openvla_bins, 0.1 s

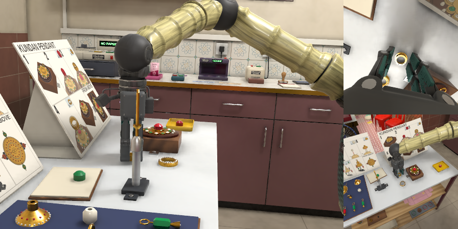R -97 86 893, -5 98 21, -13 -21 97, 42. Camera 1152, 4 -98 -21

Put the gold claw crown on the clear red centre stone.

128 128 128 128 128 128 47
